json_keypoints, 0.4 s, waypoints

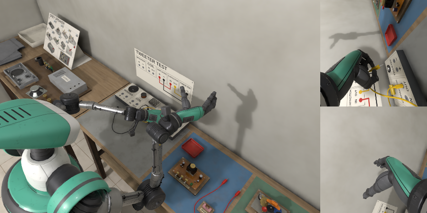R 563 -258 1337, 86 50 12, 51 -86 -5, 96, tips 15 -12 123, 21 106 124, 4 106 125, -13 107 122, -28 104 102. L 631 -34 940, 76 15 -64, -29 95 -12, 1, tips 18 -34 106, 19 -56 108, 7 -45 63, -10 -43 56, -22 -41 51. Base. Camera 6 -599 1940, 49 47 -73, 70 -72 1
{"right": {"points": [460.4, -317.4, 1322.1, 533.9, -207.6, 1339.6, 592.8, -307.4, 1334.0], "thumb": [14.9, -12.0, 123.1], "index": [21.1, 105.7, 124.2], "middle": [3.9, 106.3, 125.3], "ring": [-12.5, 106.7, 121.6], "little": [-28.1, 104.4, 102.2]}, "left": {"points": [540.4, -52.1, 1016.0, 628.1, -24.0, 938.3, 634.4, -44.3, 941.0], "thumb": [18.3, -34.1, 106.2], "index": [18.7, -56.2, 108.0], "middle": [6.7, -44.9, 62.8], "ring": [-9.7, -42.6, 56.2], "little": [-22.0, -41.3, 51.0]}, "base": [0.0, 0.0, 0.000]}

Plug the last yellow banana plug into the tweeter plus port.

{"right": {"points": [460.3, -317.3, 1322.2, 533.7, -207.5, 1339.8, 592.6, -307.3, 1334.2]}, "left": {"points": [567.4, -49.4, 968.7, 674.9, -25.8, 919.9, 677.6, -45.6, 920.4], "thumb": [18.2, -39.6, 102.4], "index": [20.0, -49.6, 104.1], "middle": [6.6, -44.9, 62.7], "ring": [-9.8, -42.0, 57.0], "little": [-21.5, -41.4, 51.7]}, "base": [0.0, -0.1, 0.000]}
